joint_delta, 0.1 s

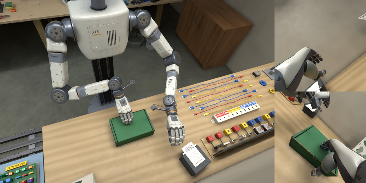R joints 27 16 -68 115 -5 -90 62, 425 28 84, 8 1 -100, 99 14 8, 88, tips 15 -5 124, 21 99 125, 4 97 126, -13 99 122, -27 97 106. L joints 27 37 -44 86 110 14 -64, 691 186 163, 76 -26 -59, -56 19 -81, 33, tips 15 -23 125, 21 -71 125, 4 -71 125, -13 -72 122, -27 -74 109. Torso joints 758. Base. Camera 874 -139 1002, -52 26 -81, 35 93 7

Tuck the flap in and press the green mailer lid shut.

R499500501495505501500498t500501500i500500500m500497501r500500500l500502500 L493494471491551644457501t500501500i500501500m500500500r500500500l500500500 B500500500
